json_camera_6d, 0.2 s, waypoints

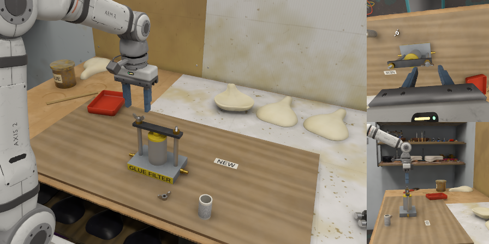R -130 -49 893, -3 84 54, -92 -24 33, 52. Base. Camera 657, 3 -84 -54
{"arm": {"position": [-0.130, -0.049, 0.893], "rotation": [-0.401, 0.486, -0.777, -0.916, -0.236, 0.325], "gripper": 0.052}, "base": [0.000, 0.000, 0.000]}

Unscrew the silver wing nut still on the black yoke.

{"arm": {"position": [-0.130, -0.034, 0.901], "rotation": [-0.401, 0.485, -0.777, -0.916, -0.236, 0.325], "gripper": 0.052}, "base": [0.000, 0.000, 0.000]}
